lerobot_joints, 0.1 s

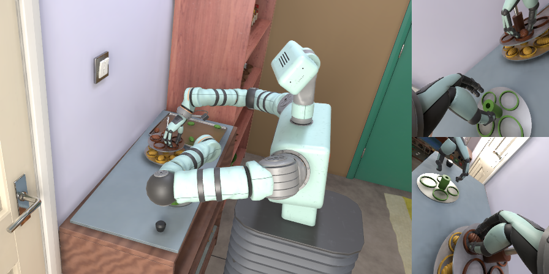R joints 50 61 -38 108 99 -73 12, 502 -184 102, -1 0 -100, 56 83 -1, 17, tips 12 23 105, 18 52 106, 3 53 106. L joints 80 38 -79 126 72 -111 147, 416 7 86, 1 -14 -99, -100 -4 0, 45, tips 13 -10 104, 18 -68 105, 3 -68 105. Torso joints 222. Base. Camera 94 1142 948, 18 -85 -50, -95 -27 12
{"right_j1.pos": 49.7, "right_j2.pos": 61.3, "right_j3.pos": -37.8, "right_j4.pos": 107.9, "right_j5.pos": 99.2, "right_j6.pos": -73.4, "right_j7.pos": 12.2, "right_grip.pos": 21, "right_thumb_x.pos": 12.5, "right_thumb_y.pos": 23.5, "right_thumb_z.pos": 104.8, "right_index_x.pos": 17.9, "right_index_y.pos": 52.5, "right_index_z.pos": 105.8, "right_middle_x.pos": 2.9, "right_middle_y.pos": 52.7, "right_middle_z.pos": 105.8, "left_j1.pos": 79.7, "left_j2.pos": 37.6, "left_j3.pos": -79.2, "left_j4.pos": 125.9, "left_j5.pos": 72.2, "left_j6.pos": -111.3, "left_j7.pos": 146.5, "left_grip.pos": 56, "left_thumb_x.pos": 12.7, "left_thumb_y.pos": -10.4, "left_thumb_z.pos": 104.5, "left_index_x.pos": 17.8, "left_index_y.pos": -68.2, "left_index_z.pos": 105.4, "left_middle_x.pos": 3.4, "left_middle_y.pos": -67.6, "left_middle_z.pos": 104.8, "t1.pos": 222.3, "forward.pos": 0.0, "left.pos": 0.0, "turn_left.pos": 0.0}

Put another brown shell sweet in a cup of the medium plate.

{"right_j1.pos": 49.7, "right_j2.pos": 61.3, "right_j3.pos": -37.8, "right_j4.pos": 107.9, "right_j5.pos": 99.2, "right_j6.pos": -73.4, "right_j7.pos": 12.2, "right_grip.pos": 24, "right_thumb_x.pos": 12.5, "right_thumb_y.pos": 21.5, "right_thumb_z.pos": 104.8, "right_index_x.pos": 17.9, "right_index_y.pos": 54.5, "right_index_z.pos": 105.8, "right_middle_x.pos": 2.9, "right_middle_y.pos": 54.7, "right_middle_z.pos": 105.8, "left_j1.pos": 79.7, "left_j2.pos": 37.6, "left_j3.pos": -79.2, "left_j4.pos": 125.9, "left_j5.pos": 72.2, "left_j6.pos": -111.3, "left_j7.pos": 146.5, "left_grip.pos": 56, "left_thumb_x.pos": 12.8, "left_thumb_y.pos": -9.8, "left_thumb_z.pos": 104.5, "left_index_x.pos": 17.7, "left_index_y.pos": -67.9, "left_index_z.pos": 105.4, "left_middle_x.pos": 3.4, "left_middle_y.pos": -66.8, "left_middle_z.pos": 104.8, "t1.pos": 222.3, "forward.pos": 0.0, "left.pos": -0.1, "turn_left.pos": 0.0}
